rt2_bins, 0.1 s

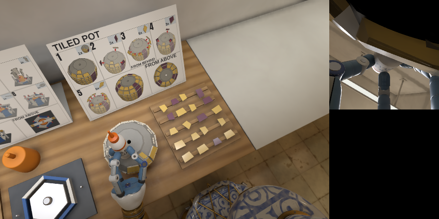R 482 357 199, 82 -19 54, 19 98 5, 28, tips 0 -22 146, 23 19 146, -13 7 142. Base. Camera 354 324 713, 34 -22 -91, -44 -89 5

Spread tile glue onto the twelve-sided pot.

0 128 128 128 128 128 128 231 128 128 128 128 128 128 128 128 128 128 128 128
